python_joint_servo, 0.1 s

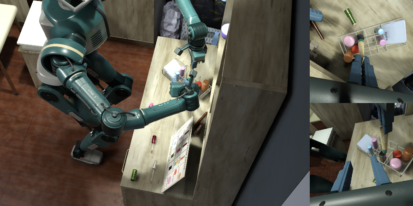R joints 85 43 -92 79 -37 74 -77, 480 -108 189, -29 77 -57, 96 27 -13, 37. L joints 94 9 -93 69 -85 87 -95, 525 0 174, 0 -4 -100, -43 90 -4, 4. Torso joints 339. Base. Camera 556 -1139 1722, -9 51 -86, 98 18 1
right.servo_j([1.479, 0.753, -1.609, 1.375, -0.649, 1.294, -1.350])
right.gripper.move(0.037)
left.servo_j([1.636, 0.155, -1.618, 1.205, -1.481, 1.526, -1.655])
left.gripper.move(0.004)
torso.move(0.339)
base.move(0.000, 0.000, 0.000)

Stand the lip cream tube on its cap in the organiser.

right.servo_j([1.477, 0.747, -1.609, 1.361, -0.646, 1.301, -1.354])
left.servo_j([1.602, 0.128, -1.656, 1.174, -1.505, 1.515, -1.655])
left.gripper.move(0.000)
torso.move(0.337)
